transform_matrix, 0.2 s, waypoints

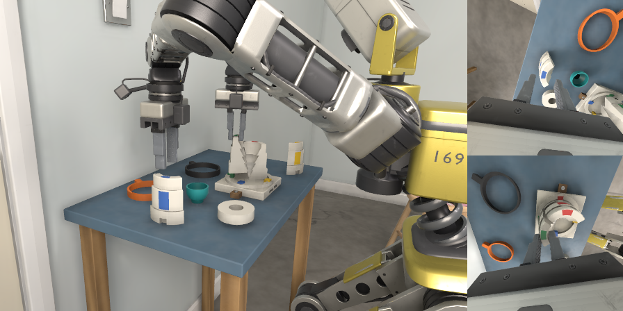R 396 -58 143, 0 0 -100, -95 -31 0, 18. L 434 205 137, 0 0 -100, 13 -99 0, 38. Base. Camera 45 754 333, 39 -88 -27, -91 -41 4
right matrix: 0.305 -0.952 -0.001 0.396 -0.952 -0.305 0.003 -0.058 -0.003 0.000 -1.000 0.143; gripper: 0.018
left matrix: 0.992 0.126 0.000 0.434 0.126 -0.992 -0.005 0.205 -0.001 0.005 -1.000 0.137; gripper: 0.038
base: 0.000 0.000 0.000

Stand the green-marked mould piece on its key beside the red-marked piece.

right matrix: 0.305 -0.952 0.000 0.392 -0.952 -0.305 0.002 -0.057 -0.002 0.000 -1.000 0.141; gripper: 0.000
left matrix: 0.992 0.127 0.000 0.434 0.127 -0.992 -0.005 0.204 -0.001 0.005 -1.000 0.137
base: 0.000 0.000 -0.001
